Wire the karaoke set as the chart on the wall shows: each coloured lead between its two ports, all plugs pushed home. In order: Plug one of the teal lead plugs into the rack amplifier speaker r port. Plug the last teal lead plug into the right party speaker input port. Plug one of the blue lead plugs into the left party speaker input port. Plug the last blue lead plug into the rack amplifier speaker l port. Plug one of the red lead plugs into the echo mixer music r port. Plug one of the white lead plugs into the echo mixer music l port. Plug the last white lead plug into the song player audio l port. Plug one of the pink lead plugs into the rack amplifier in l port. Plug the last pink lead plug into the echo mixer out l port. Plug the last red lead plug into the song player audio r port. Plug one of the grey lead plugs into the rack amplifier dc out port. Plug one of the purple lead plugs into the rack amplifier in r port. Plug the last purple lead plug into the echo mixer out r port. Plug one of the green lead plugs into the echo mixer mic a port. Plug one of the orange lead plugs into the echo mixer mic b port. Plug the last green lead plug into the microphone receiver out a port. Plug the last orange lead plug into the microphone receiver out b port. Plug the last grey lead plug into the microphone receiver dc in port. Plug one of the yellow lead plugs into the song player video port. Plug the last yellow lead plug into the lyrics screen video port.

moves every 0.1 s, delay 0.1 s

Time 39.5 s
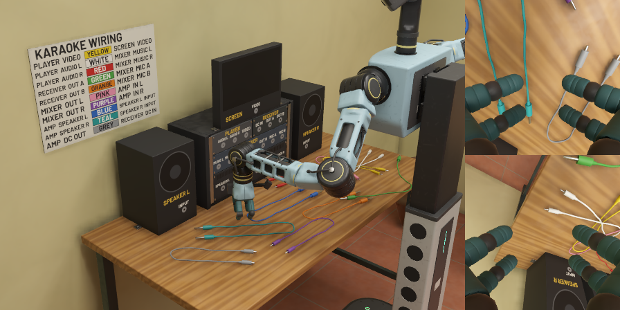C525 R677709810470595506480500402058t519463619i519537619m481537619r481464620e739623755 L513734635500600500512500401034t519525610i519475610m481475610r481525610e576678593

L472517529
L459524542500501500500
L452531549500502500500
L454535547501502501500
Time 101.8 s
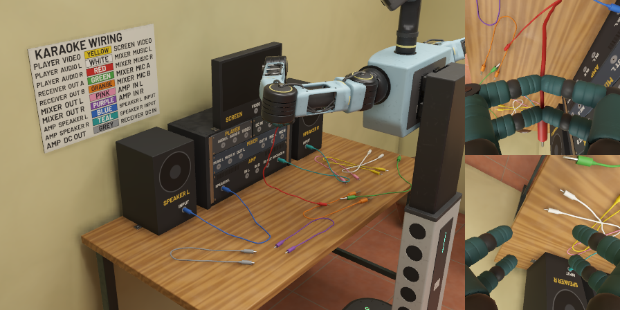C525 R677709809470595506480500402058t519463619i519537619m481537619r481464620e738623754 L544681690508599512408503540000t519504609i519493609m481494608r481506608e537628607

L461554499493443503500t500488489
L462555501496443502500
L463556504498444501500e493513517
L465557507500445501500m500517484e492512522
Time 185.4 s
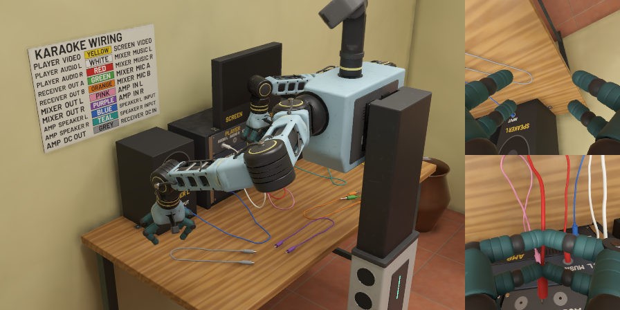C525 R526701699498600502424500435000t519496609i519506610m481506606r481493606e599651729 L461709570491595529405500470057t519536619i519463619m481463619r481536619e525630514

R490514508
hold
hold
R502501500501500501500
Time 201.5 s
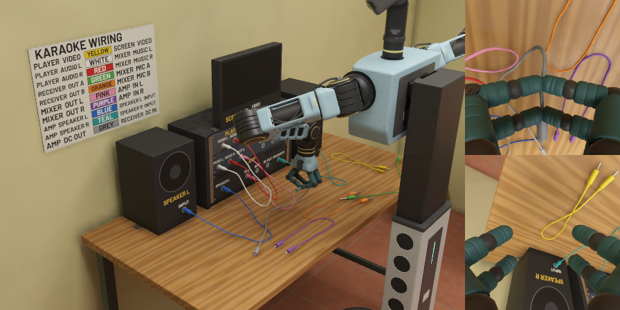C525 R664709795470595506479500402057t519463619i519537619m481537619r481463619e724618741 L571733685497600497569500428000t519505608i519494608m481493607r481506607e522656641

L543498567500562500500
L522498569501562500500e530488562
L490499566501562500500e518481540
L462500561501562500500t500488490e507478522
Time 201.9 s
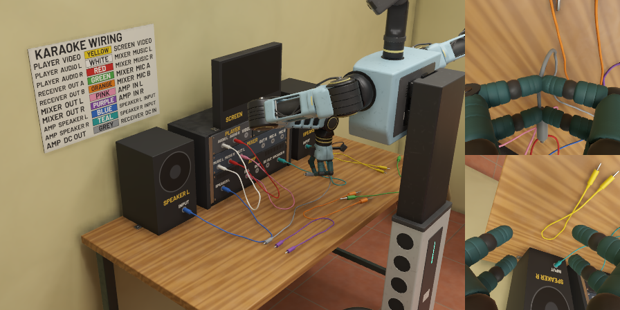C525 R665709795470595506479500402057t519463619i519537619m481537619r481463619e724618741 L584733708495600498505499400000t519505608i519494608m481493607r481506607e532653664

L441502556501559500500
L433506554502554499500
L436519549502539500500
L445531543502523500500
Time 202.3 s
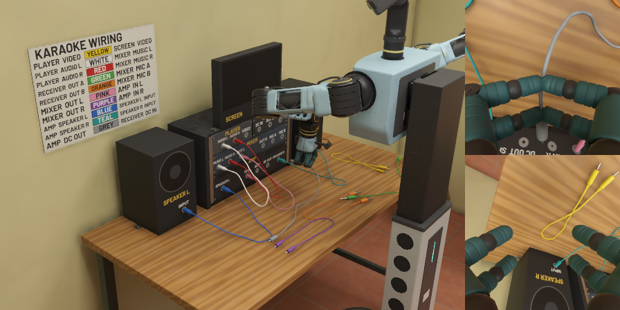C525 R664709795470595506479500402057t519463619i519537619m481537619r481463619e724618741 L567735727496600501443499418000t519505608i519494608m481493607r481506607e533650667

L460535531
L474531519
L486520508
hold
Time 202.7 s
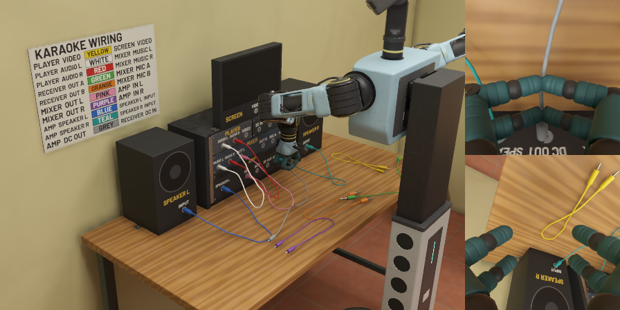C525 R665709795470595506479500402057t519463619i519537619m481537619r481463619e724618741 L555744737497600502432499427000t519505608i519494608m481493607r481506607e538655670

hold
Lt500490492i500514489m500512490r500488490
Lt500493495i500510493m500508494r500492494
Lt500494496i500508495m500506496r500494496
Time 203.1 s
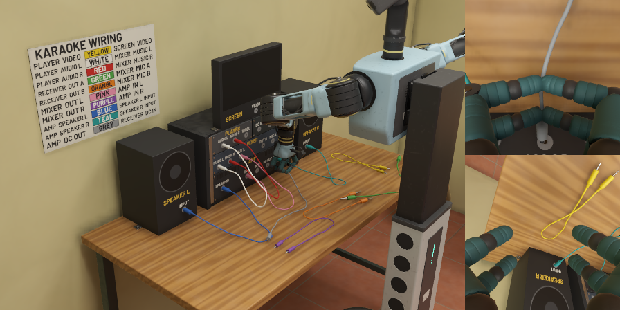C525 R665709795470595506479500402057t519463619i519537619m481537619r481463619e724618741 L554747738496600503432500427000t519505609i519494608m481493607r481506607e539657670

Lm500507495r500494495
Li500509494
Lt500493495
hold
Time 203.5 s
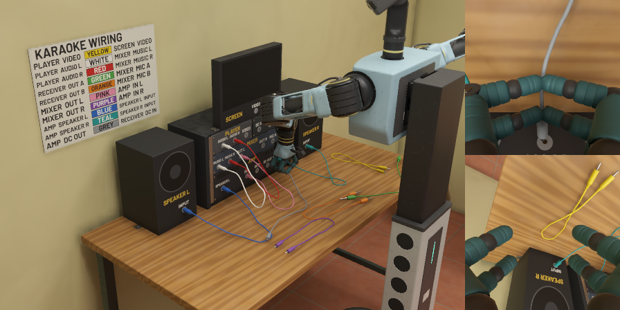C525 R665709795470595506479500402057t519463619i519537619m481537619r481463619e724618741 L554747738496600503432500426000t519506609i519493609m481493608r481507608e539657670

Lr500493495
hold
L499500499
L497501500500501500500
L495502500
L494502500501502500500
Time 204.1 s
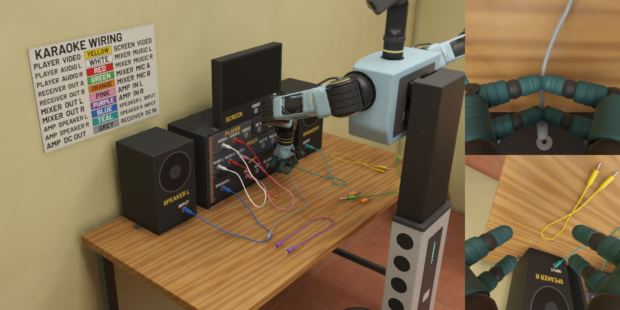C525 R665709795470595506479500402057t519463619i519537619m481537619r481463619e724618741 L553747738496600503432500427000t519505609i519493609m481493608r481507608e539657670

L494502501
L494501502
L495499503
L496496503
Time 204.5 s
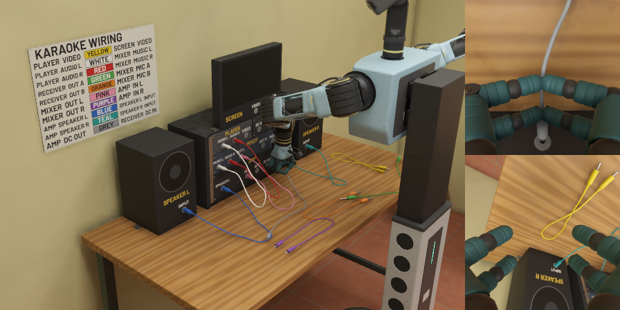C525 R665709795470595506479500402057t519463619i519537619m481537619r481463619e724618741 L551748739496600504431500428000t519505609i519493609m481493608r481507608e540658670

L496495503
L495495503t500493494i500510492m500508494r500492494
L494497504t500491493i500512491m500510492r500490492
L492498504t500490492i500514489m500512490r500488490
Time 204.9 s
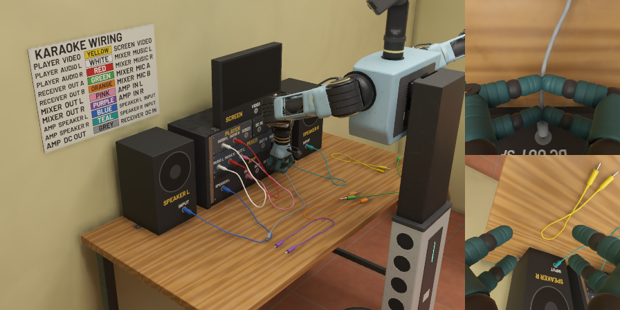C525 R665709795470595506479500402057t519463619i519537619m481537619r481463619e724618741 L550747740497600504431500428000t519505609i519493609m481493608r481507608e540657671

L491499505t500489491i500515487m500513489r500487488
L490499506t500488490i500517485m500515487r500485486
L489499507t500487488i500518483m500516485r500484484
hold
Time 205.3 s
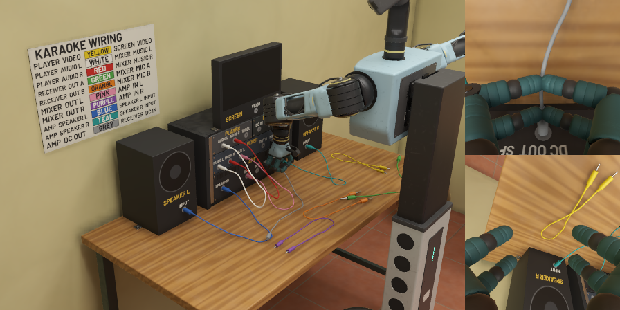C525 R665709795470595506479500402057t519463619i519537619m481537619r481463619e724618741 L549747741496600504431500428000t519505609i519494609m481493608r481507608e541658671

hold
L493499503
L495499502e500496502
L497499500e499495502
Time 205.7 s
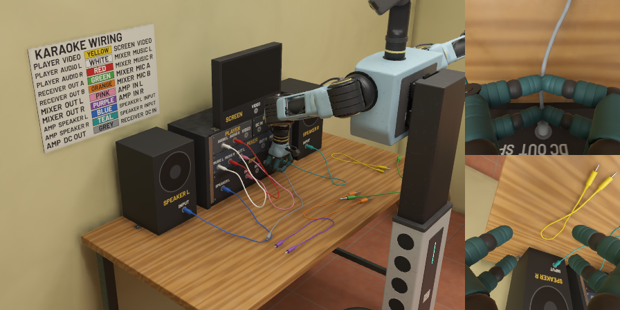C525 R665709794470595507479500402057t519463619i519537619m481537619r481463619e724618741 L549747741496600504431500428000t519505609i519494609m481493608r481507608e541658672

L498500499
L499500498
hold
hold
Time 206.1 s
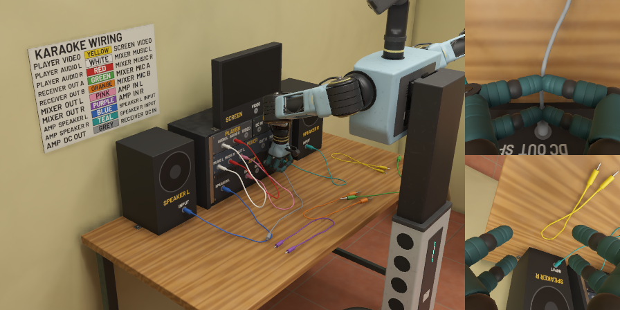C525 R665709795470595506479500402057t519463619i519537619m481537619r481463619e724618741 L549747741496600504431500428000t519505609i519494609m481493608r481507608e541656672

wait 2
L499499499t500491491i500514487m500513488r500487487
Lt500502496i500501495m500501496r500499495
Lt500515500i500487500m500487501r500513500
L499498499t500518500i500482501m500483501r500517501
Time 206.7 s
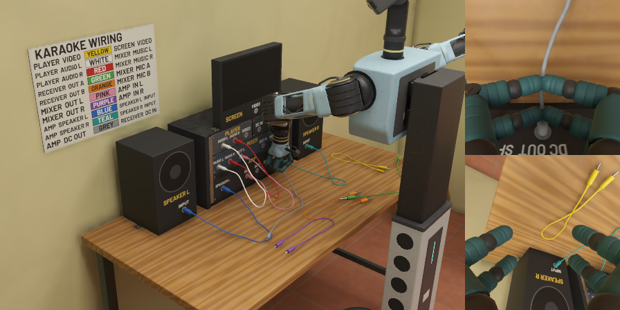C525 R665709795470595506479500402057t519463619i519537619m481537619r481463619e724618741 L549747741496600504431500428000t519507608i519494607m481492607r481508607e541656672

L503493496t500517502i500482503m500482503r500518503
L508486490t500508500i500490501m500490501r500510501
L515476474m500496500
L519471457500499500500r500501500
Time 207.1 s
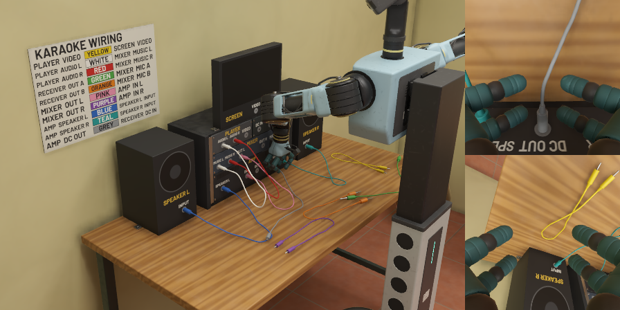C525 R665709795470595506479500402057t519463619i519537619m481537619r481463619e724618741 L550744740496600504431500428032t519525609i519476609m481475609r481524609e537654669

L517477438499492500500
L513488426499484499500e465485456
L509498420498474499500
L507504419498466498500
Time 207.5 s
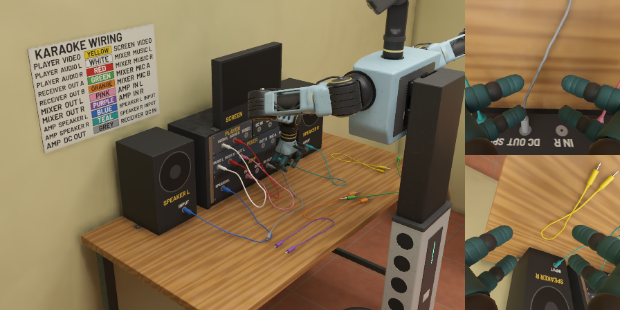C525 R665709795470595506479500402057t519463619i519537619m481537619r481463619e724618741 L555738724495600504436500423032t519524609i519476609m481475609r481525609e527649659

L506506419498461498500
L506507419499458498500
L505507419499457498500
L504506419499457498500
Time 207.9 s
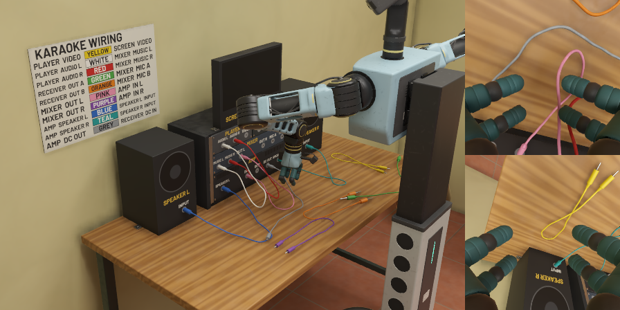C525 R665709795470595506479500402057t519463619i519537619m481537619r481463619e724618741 L557739698496600502472501404033t519524609i519476609m481475609r481525609e519649641

L502504420499458498500e497500429
L502503420499458498500e502495425
L501502420500458498500
L501502420500458498500
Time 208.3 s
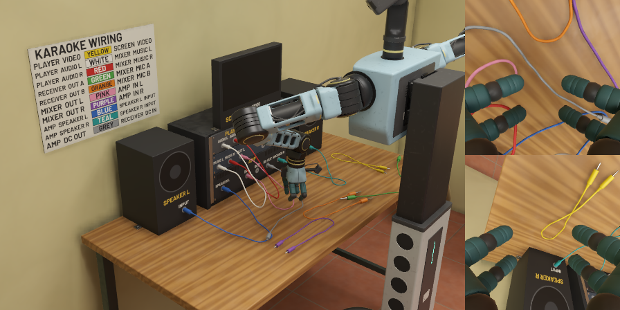C525 R665709795470595506479500402057t519463619i519537619m481537619r481463619e724618741 L557741671498600500520501402033t519524609i519476609m481475609r481525609e518650618

L501502420500460498500
L500504420500464499500
L500514427500474499500
L501525436500485500500
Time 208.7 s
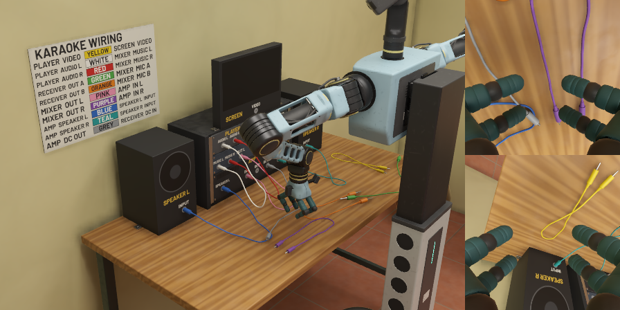C525 R664709795470595506479500402057t519463619i519537619m481537619r481463619e724618741 L557742645500600500562500421033t519524609i519476609m481475609r481525609e526645590

L501530457
L501528477499498500500e503507498
L500519491
hold
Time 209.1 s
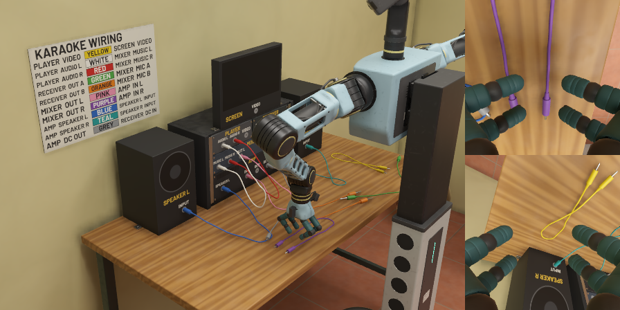C525 R665709795470595506479500402057t519463619i519537619m481537619r481463619e724618741 L557750629500600500572500430033t519524609i519476609m481475609r481525609e532642580

L500504500
hold
hold
hold
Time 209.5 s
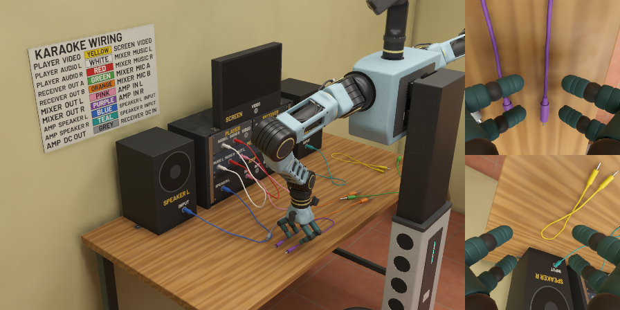C525 R665709795470595506479500402057t519463619i519537619m481537619r481463619e724618741 L557753628500600500572500430033t519524609i519476609m481475609r481525609e532644581

L500504498t500495500i500505500m500505500r500495500
L500509496501501500500
L500513495i500505500m500505500r500495500
L499515495502502499500t500495500i500505500m500505500r500495500
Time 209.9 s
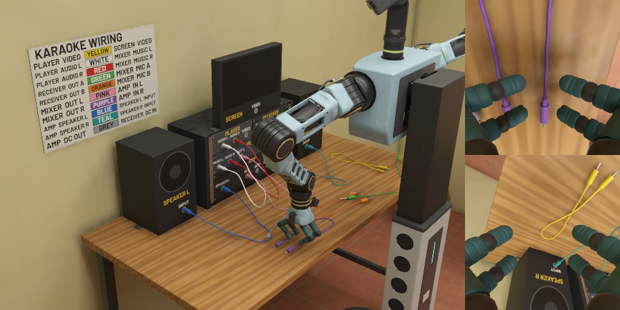C525 R665709795470595506479500402057t519463619i519537619m481537619r481463619e724618741 L557754628500600500572500430026t519521609i519479609m481478609r481522609e531644581

L499515496t500495500i500505500m500505500r500495500
L499513498i500505500m500505500r500495500
L500509499t500495500i500505500m500505500r500495500
L500506500t500495500i500505500m500505500r500495500
